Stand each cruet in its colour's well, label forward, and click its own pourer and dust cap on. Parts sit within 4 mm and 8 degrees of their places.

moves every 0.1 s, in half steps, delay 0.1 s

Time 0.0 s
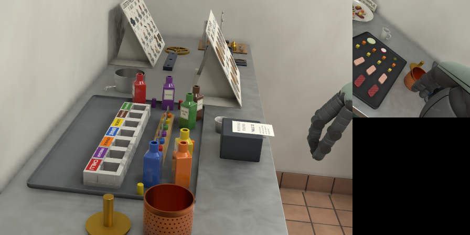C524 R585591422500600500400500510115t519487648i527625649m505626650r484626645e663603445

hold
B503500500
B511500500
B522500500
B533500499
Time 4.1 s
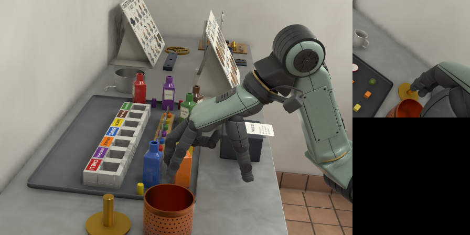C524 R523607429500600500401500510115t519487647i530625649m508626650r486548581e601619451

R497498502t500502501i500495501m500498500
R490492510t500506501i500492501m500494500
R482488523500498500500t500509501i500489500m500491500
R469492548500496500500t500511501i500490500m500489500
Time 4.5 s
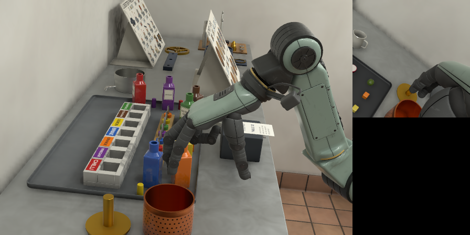C524 R521606431500600500400500510108t519491648i530616650m508620650r486548580e599618452

R458502571500492500500t500509501i500490500m500489500
R455510586500490500500t500506500i500490500m500489500
R457512592500490500500t500504499i500489500m500489500
R463512595500490500500t500503498i500489500m500489500
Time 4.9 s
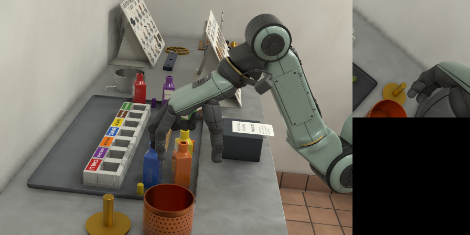C524 R511607449500600500400500503084t520502649i530603650m508606650r486548580e594617462

R473512598500488500500t500506499i500495500m500489500
R483514600500488500500t500508500i500495500m500495500
R488512601500488503500t500510500m500495500
R498514601501488502500t500511500
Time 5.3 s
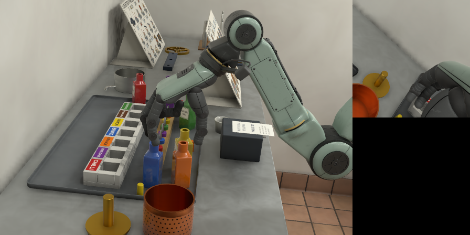C524 R507610471500600500400500493067t520510649i530596650m508597650r486548580e593617475

R508512601500488500500t500507500i500496500m500495499r500500499
R515512601500490500500t500499500i501500500m500499500r501500500
R521514594500492500500t499500500i501500500
R524514582500492500500t500501500r500500501
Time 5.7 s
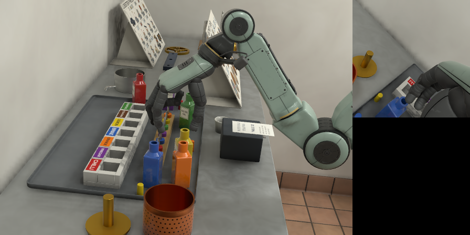C524 R510613493500600499401500485060t520515649i531594650m508594650r487548579e596617486

R523512568t500503500
R515512544502498499500
R508512521502498499500
R503508508
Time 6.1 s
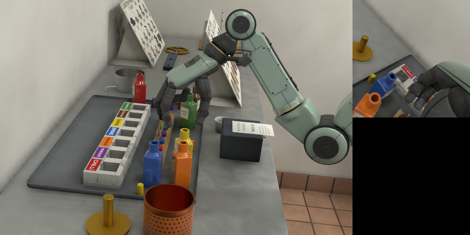C524 R513616504500600500402500482058t520517649i531594650m508594650r486548580e599618491

hold
hold
R500526500500496500500i500499500m500499500
R497552500501494502500t500504500i500495500m500496500
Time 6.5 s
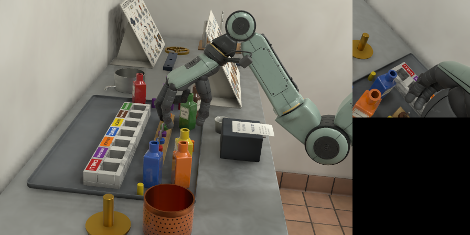C524 R513618504501600500402501480057t520518649i531594650m508594650r486548580e600619491

R497560500501496502500t500505500m500495500
R500556500t500505500i500494500m500495500
R502540499500500500500t500504500i500494500m500495500
R500522500t500504500i500494500m500495500
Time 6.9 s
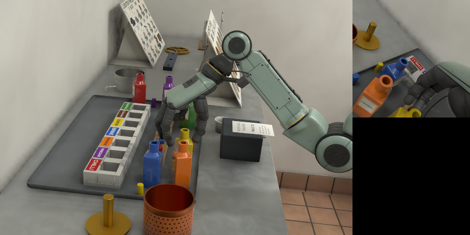C524 R513630504500600500402500478046t520523649i531587650m508588650r486548580e606622489

R500510500t500504500i500494500m500495500
Rt500505500i500494500m500495500
Rt499500500i500494500m500495500
Rt500499500i500499500m500495500
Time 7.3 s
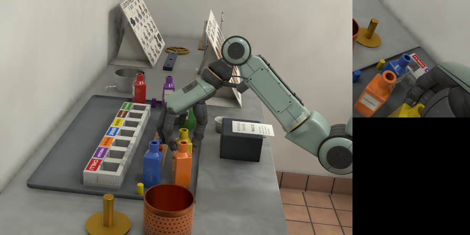C524 R513631504500600500402500478037t519525649i531581650m508582650r486548580e607622488

Rm500498500
Rt501511498i499496499m500498499r500500499
Rt501519496i499492498m500496498r500500496
Rt501523495i498489497m500493497
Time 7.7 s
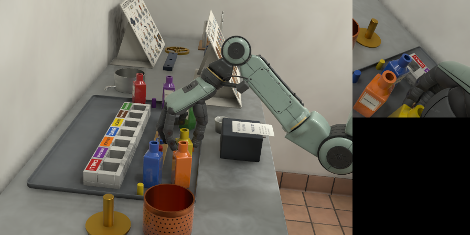C524 R513631504500600500402500478035t519527649i531580650m508581650r486548579e607622488

R500496500m500492497r500500496
R500476500500502500500t502520496i498488497m499491497r500500497
R498450504500504500500r500500497
R484426519500506500500r500500497
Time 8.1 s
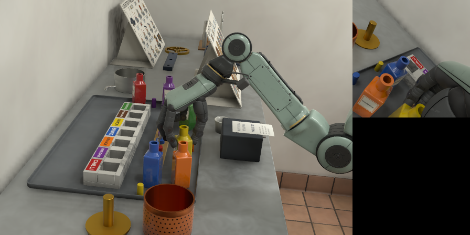C524 R513626504500600500402500480034t519527649i531580650m508581650r486548574e604621489

R467412540500510500500m500491497r500501497
R447428567500516500500
R431456589500518500500i499489497r500501497
R425480596500518500500
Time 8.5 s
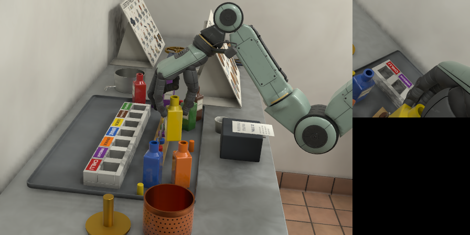C524 R502611518500600500400500490034t519527649i531580650m508580650r486549571e590610498

R421492599500518500500r500501497
R421500599501518502500
R424506599502518503500
R430520590502516503500r500502499
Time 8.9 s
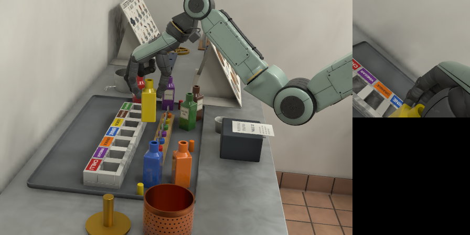C524 R485611540501600499400501504034t519527649i531580650m508580650r486550568e579597509

R440532577502512503500
R463538548502508503500
R486536521502506503500
R496524505
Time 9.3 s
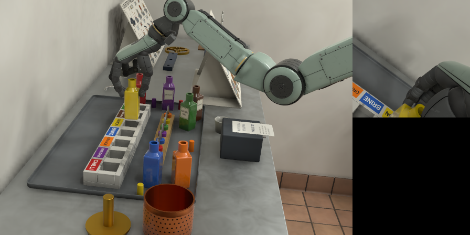C524 R476618551501600499401501511034t519527649i531580650m508580650r486552567e576591513

hold
hold
hold
R500512500500502500500
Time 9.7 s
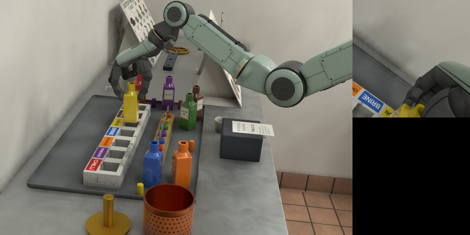C524 R476619551500600500401500511034t519527649i531580650m508580650r486552567e576592512

R500522500500506500500
R502530499
R500532500
R500528500
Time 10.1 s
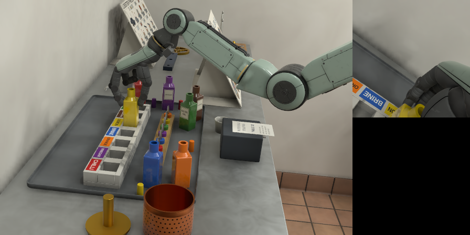C524 R476626551500600500401500514034t519527649i531580650m508580650r486552567e578594511

R500520500
R502512499
hold
hold
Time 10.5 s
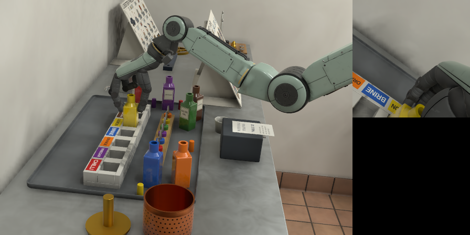C524 R476628551500600500401500514034t519527649i531579650m508580650r486552567e578595511

hold
Rt503515497i499492498m500493498
R500500500t501505499i500497499m500498499
Rt500499500i500501500m500501500
R500496500
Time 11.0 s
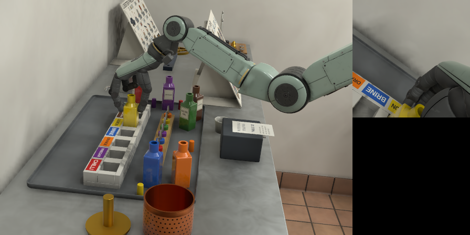C524 R476628551500600500401500514036t519526649i531580650m508581650r486552567e578595511

R500476500t499500500i500501500m500501500
R501452502t499500500i500501500m500501500
R512420509499490498500t500498500i500503500m500503500
R527404520497480500500t500494500i500508500m500507500r500498503
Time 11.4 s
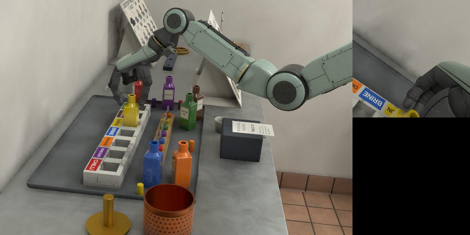C524 R477618552500600500401500511038t519525649i531582650m508583650r486552567e576592513

R555422544496470501500t501496500i500508500m500507500r500497507
R583458565494460499500t501499500r500497508
R600490577493454498500r500498508
R603508581493452498500r500499506
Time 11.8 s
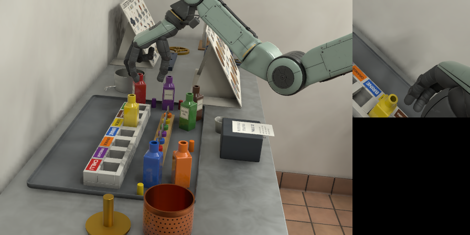C524 R493608564501600497402500483049t519522649i531590650m508590650r486549576e581587526

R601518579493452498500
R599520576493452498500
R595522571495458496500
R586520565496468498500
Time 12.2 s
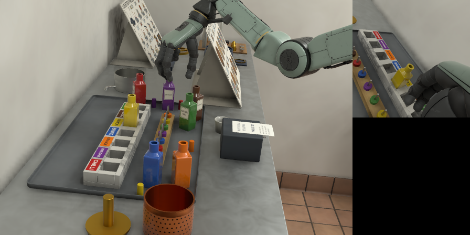C524 R515612581503600494414500450049t520522649i531590650m508590650r486548579e589579541

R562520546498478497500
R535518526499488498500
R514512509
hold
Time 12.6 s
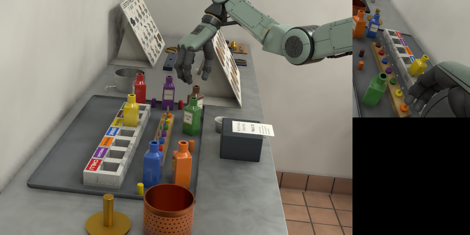C524 R524616588505600493420499441049t520522649i531590650m508590650r486548579e593575546

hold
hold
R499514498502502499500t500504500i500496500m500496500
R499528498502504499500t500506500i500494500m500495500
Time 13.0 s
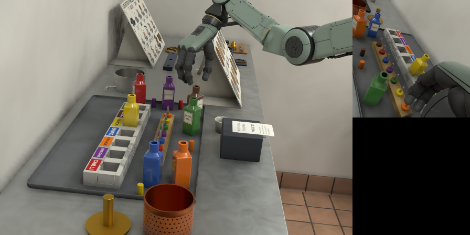C524 R524617588505600493419500441047t520523649i531589650m508589650r486548579e593576546

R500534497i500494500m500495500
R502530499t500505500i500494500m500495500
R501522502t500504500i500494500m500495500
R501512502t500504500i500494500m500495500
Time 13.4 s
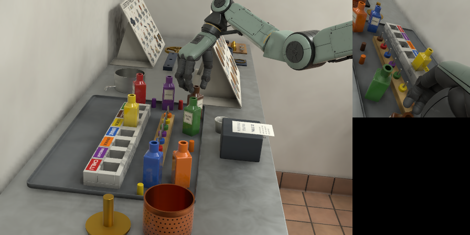C524 R524623588505600493418501442033t520529649i531581650m508582650r486548579e593578545

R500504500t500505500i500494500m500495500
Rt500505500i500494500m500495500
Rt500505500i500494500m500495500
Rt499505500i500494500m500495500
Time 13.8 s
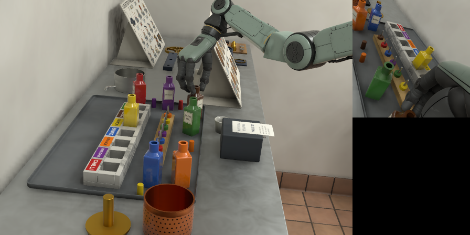C524 R524624588505600493418501442021t520535649i531574650m508576650r486548579e593578545

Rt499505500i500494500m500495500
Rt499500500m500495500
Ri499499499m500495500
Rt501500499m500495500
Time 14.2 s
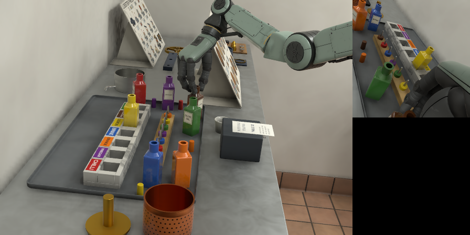C524 R524624588505600493418500442016t519535649i531570651m508570650r486548579e593578545

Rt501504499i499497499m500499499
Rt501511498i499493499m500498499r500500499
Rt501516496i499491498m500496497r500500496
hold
